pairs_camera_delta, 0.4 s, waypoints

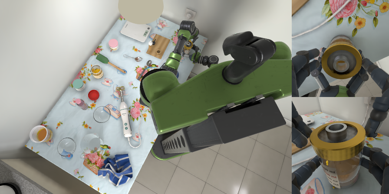R 321 -378 1404, -43 -70 57, 90 -41 16, 64, tips 0 -40 145, 12 41 146, -12 40 146. L 317 -402 1356, -4 31 95, 90 -39 16, 76, tips 0 47 146, 12 -45 147, -12 -45 147. Base. Camera 1264, 3 -30 -95

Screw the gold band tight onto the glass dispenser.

R: position x=+0 y=+0 z=+0 rotation rx=-0.1 ry=-0.1 rz=+0.1 grip=-15 thumb thumb_x=+0 thumb_y=+39 thumb_z=-12 index index_x=+0 index_y=-32 index_z=-7 middle middle_x=+0 middle_y=-32 middle_z=-8 | L: position x=+1 y=+0 z=+0 rotation rx=+1.3 ry=-7.7 rz=-25.6 grip=+1 thumb thumb_x=+0 thumb_y=+0 thumb_z=+0 index index_x=+0 index_y=+0 index_z=+0 middle middle_x=+0 middle_y=+0 middle_z=+0 | base forward=+0 left=+0 turn_left=+0.0
